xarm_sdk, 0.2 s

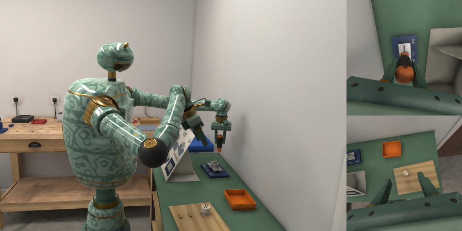R 439 -198 353, 47 12 -88, 25 -97 0, 62. L 598 248 209, 1 2 -100, -99 11 0, 33. Base. Camera 305 -1270 686, 1 98 -21, 100 -1 4
right.set_servo_cartesian([439.1, -198.2, 352.7, 179.9, -28.7, 14.3])
right.set_gripper_position(478)
left.set_servo_cartesian([598.2, 247.8, 209.2, -179.7, 0.9, -96.2])
left.set_gripper_position(253)
base.move(0.0, 0.0, 0.0)

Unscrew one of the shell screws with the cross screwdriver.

right.set_servo_cartesian([438.8, -198.3, 352.7, 179.9, -28.7, 14.3])
left.set_servo_cartesian([598.1, 247.1, 208.7, -180.0, 0.4, -124.2])
left.set_gripper_position(0)
